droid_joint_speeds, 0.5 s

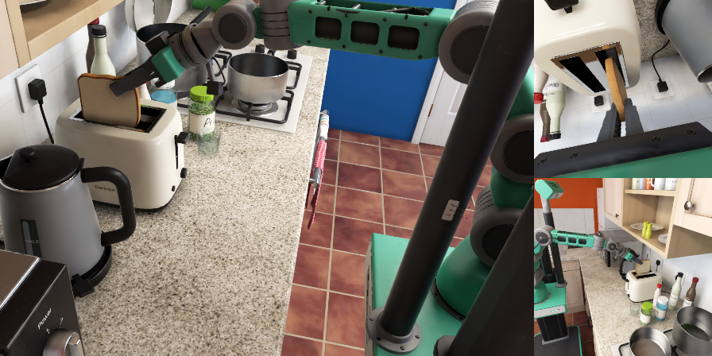R joints -74 12 18 74 -14 21 -4, 182 708 255, 0 82 -57, -100 0 0, 9. Torso joints 513. Camera -588 345 661, 81 7 -58, 16 -98 10

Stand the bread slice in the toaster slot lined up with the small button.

[0.00, 0.01, 0.08, 0.08, 0.02, -0.17, -0.04, 0.91, 0.000]
